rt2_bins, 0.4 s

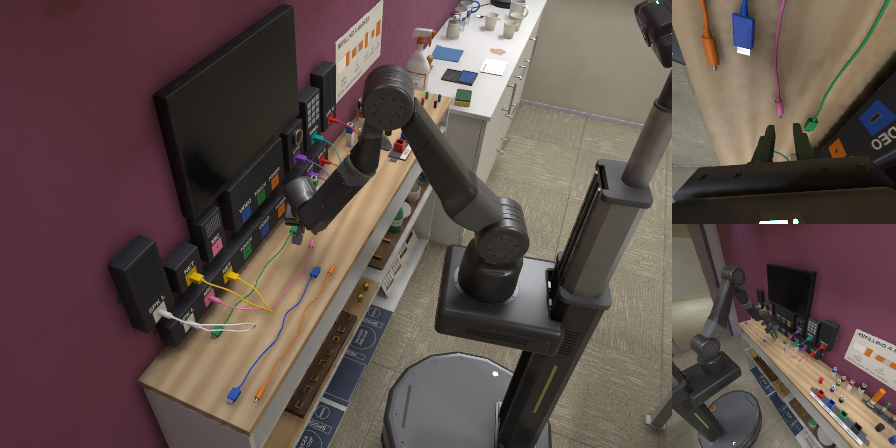R 554 -75 65, 7 -42 -90, 99 14 2, 25. Base. Camera 202 1004 1113, 18 -72 -67, -97 -25 0

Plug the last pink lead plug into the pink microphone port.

0 125 129 100 127 131 126 198 128 128 128
